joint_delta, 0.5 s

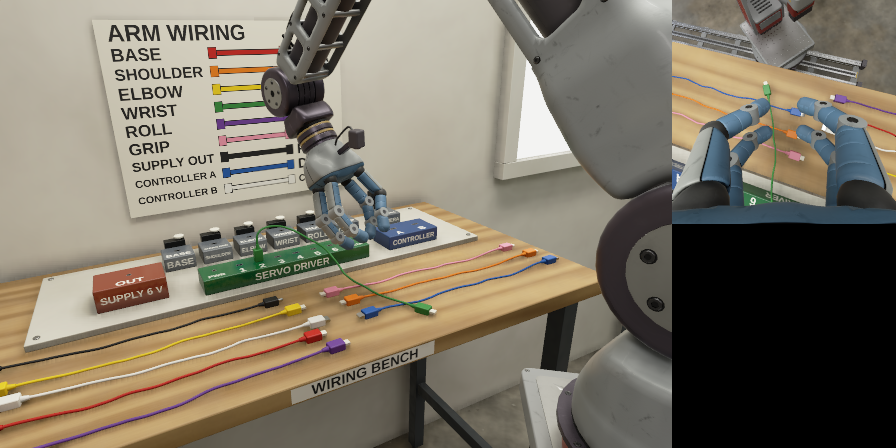R joints 39 33 101 -7 79 -93, 606 -295 129, -49 25 -83, 53 84 -6, 30, tips 18 -23 147, 18 23 147, -18 23 147, -18 -23 147. Torso joints 380. Camera 481 345 376, 24 -91 -34, -97 -24 -4

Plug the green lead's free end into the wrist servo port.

R520582501433606432501t500500500i500499500m500499500r500501500
